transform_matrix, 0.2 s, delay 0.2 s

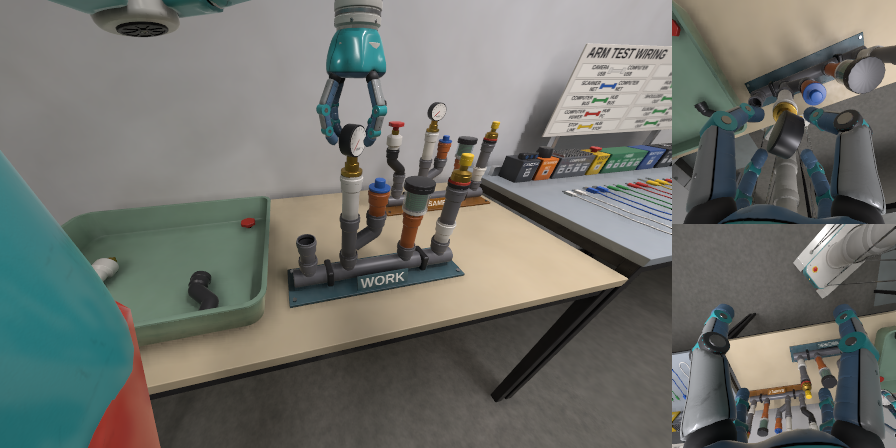R 487 -99 459, 0 0 -100, 0 100 0, 126, tips 0 -73 123, 72 0 123, 0 72 123, -72 0 123. L 438 301 330, 0 1 -100, 98 -20 0, 60, tips 0 37 123, 37 0 123, 0 -37 123, -37 0 123. Base. Head 43 33. Camera 141 61 405, 61 57 -55, 68 -73 0
right matrix: -1.000 -0.001 -0.003 0.487 -0.001 1.000 0.000 -0.099 0.003 0.000 -1.000 0.459; gripper: 0.126; thumb: 0.000 -0.073 0.123; index: 0.072 0.000 0.123; middle: 0.000 0.072 0.123; ring: -0.072 0.000 0.123
left matrix: 0.198 0.980 -0.004 0.438 0.980 -0.198 0.007 0.301 0.006 -0.005 -1.000 0.330; gripper: 0.060; thumb: 0.000 0.037 0.123; index: 0.037 0.000 0.123; middle: 0.000 -0.037 0.123; ring: -0.037 0.000 0.123
base: 0.000 0.000 0.000
head: 0.749 0.579

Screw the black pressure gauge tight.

left matrix: -0.612 0.791 -0.009 0.438 0.791 0.612 0.000 0.300 0.005 -0.007 -1.000 0.329; ring: -0.038 0.000 0.123
